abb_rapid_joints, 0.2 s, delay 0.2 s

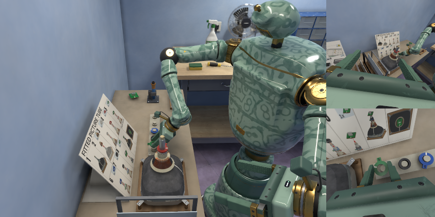R joints 97 21 -132 105 -164 85 107, 512 -170 846, 57 -26 -78, -40 -92 1, 38. L joints 56 34 25 82 141 -141 -173, 533 393 1210, 49 -81 -31, -87 -50 -7, 110. Torso joints 338. Base. Camera 798 645 1620, -32 -77 -56, -92 38 -1
T_ROB_R: MoveAbsJ [97.5,20.6,-132.3,105.4,-164.2,84.9,107.2], vmax, fine, tool0;
T_ROB_R: g_MoveTo 37.5;
T_ROB_L: MoveAbsJ [56.2,34.1,24.8,82.2,140.7,-140.9,-172.7], vmax, fine, tool0;
T_ROB_L: g_MoveTo 110.0;
Set_torso [338.1];
Set_base [0.0,0.0,0.0];

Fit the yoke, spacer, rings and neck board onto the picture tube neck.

T_ROB_R: MoveAbsJ [105.8,25.4,-133.1,113.5,-163.3,75.2,98.1], vmax, fine, tool0;
T_ROB_R: g_MoveTo 27.7;
T_ROB_L: MoveAbsJ [56.1,34.0,24.8,82.2,140.7,-140.9,-172.8], vmax, fine, tool0;
Set_torso [339.0];
